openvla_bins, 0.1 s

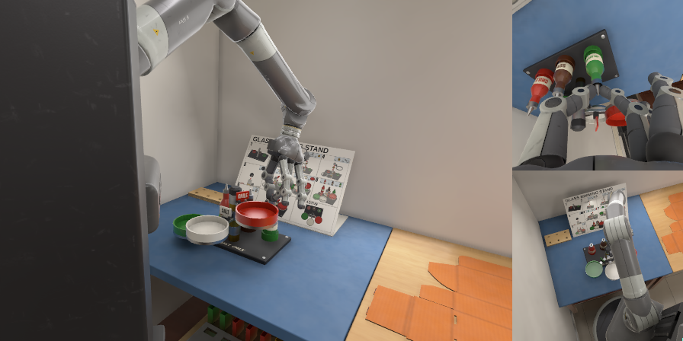R 52 68 954, -27 96 0, 56 16 -82, 3, tips 0 -14 175, 30 95 177, 0 12 178, -30 95 176. Base. Camera 499, 5 -96 -29

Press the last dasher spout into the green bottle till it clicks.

128 130 129 128 128 128 0 128 127 128 128 128 128 128 130 130 128 128 128 128 128 128
